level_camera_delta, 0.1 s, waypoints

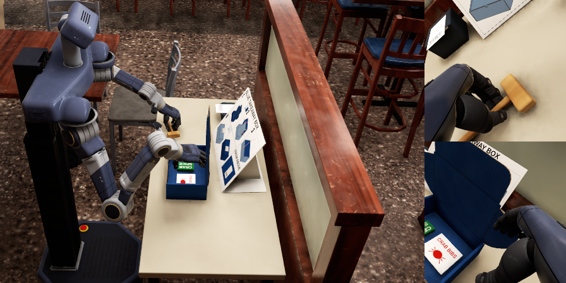R -19 1127 1324, -1 95 32, 91 -12 40, 76, tips 15 1 125, 21 91 125, 4 92 125, -12 93 121, -27 93 108. L -109 1346 1824, 0 100 0, -99 0 -13, 7, tips 16 -35 125, 21 -58 126, 4 -55 126, -13 -53 122, -28 -53 109. Base. Camera 1362, 4 61 79, 100 -7 0

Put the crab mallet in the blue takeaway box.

R512490495512485498497t500504500i500497500m500498500r500501500l500501500 L501500500500501500493t498484495i499508497m500505497r501502499l500500500 B500500500
